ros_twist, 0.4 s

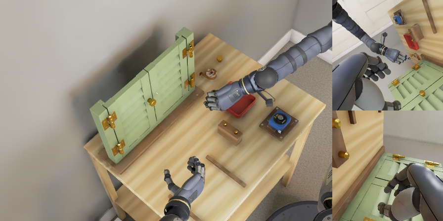R 583 -127 143, 81 -10 -57, 12 99 0, 11, tips 15 28 124, 15 64 125, 6 43 75, -10 40 67, -22 40 60. L 505 228 309, 77 -58 -29, 64 74 22, 55, tips 15 -11 124, 21 -82 125, 4 -82 125, -13 -83 121, -28 -84 109. Base. Camera 202 681 1481, 31 -44 -84, -87 -49 -7

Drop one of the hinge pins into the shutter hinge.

right_twist: {linear: {x: -0.214, y: 0.056, z: -0.039}, angular: {x: 0.00, y: 0.00, z: 0.38}}
right_gripper: {position: 0.010}
right_thumb: {thumb_x: 0.000, thumb_y: 0.000, thumb_z: 0.000}
right_index: {index_x: 0.000, index_y: 0.000, index_z: 0.000}
right_middle: {middle_x: 0.000, middle_y: 0.000, middle_z: 0.000}
right_ring: {ring_x: 0.000, ring_y: 0.000, ring_z: 0.000}
right_little: {little_x: 0.000, little_y: 0.000, little_z: 0.000}
left_twist: {linear: {x: 0.000, y: 0.000, z: 0.000}, angular: {x: 0.00, y: 0.00, z: 0.00}}
left_gripper: {position: 0.055}
left_thumb: {thumb_x: 0.000, thumb_y: 0.000, thumb_z: 0.000}
left_index: {index_x: 0.000, index_y: 0.000, index_z: 0.000}
left_middle: {middle_x: 0.000, middle_y: 0.000, middle_z: 0.000}
left_ring: {ring_x: 0.000, ring_y: 0.000, ring_z: 0.000}
left_little: {little_x: 0.000, little_y: 0.000, little_z: 0.000}
cmd_vel: {linear: {x: 0.000, y: 0.000}, angular: {z: 0.000}}
